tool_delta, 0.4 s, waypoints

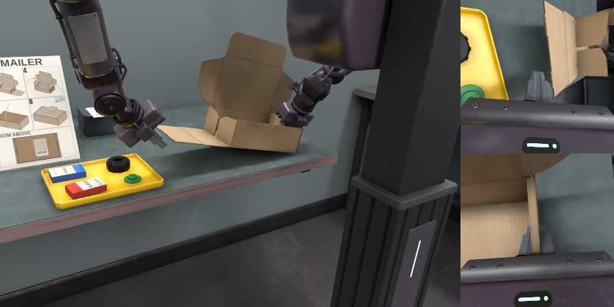R 177 419 1220, -43 85 31, 83 24 50, 9. L -161 360 952, 44 69 57, 75 -63 19, 0. Base. Camera 447, 2 37 93, 100 -4 0

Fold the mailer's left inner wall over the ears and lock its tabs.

R500500501498501498491 L508509547500495495501 B500500500
